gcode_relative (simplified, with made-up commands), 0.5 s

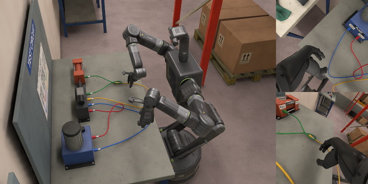R 355 -122 954, 21 -5 -98, -9 -100 3, 31, tips 15 24 125, 24 70 125, 6 70 125, -10 40 66, -22 39 59. L 387 357 1112, 4 -69 -72, -18 -72 67, 32, tips 15 -23 124, 24 -70 126, 6 -70 125, -10 -41 66, -21 -39 59. Base. Camera 639 1380 2264, -17 -72 -67, -98 21 1

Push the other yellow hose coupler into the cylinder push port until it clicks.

T1 G91 G1 X-0.4 Y-1.6 Z-0.1 A0.1 B0.0 C0.0 S31.4
T2 G91 G1 X-0.4 Y-1.9 Z0.8 A0.0 B0.0 C0.0 S32.1
M100 (base) -12.5 -107.2 0.0
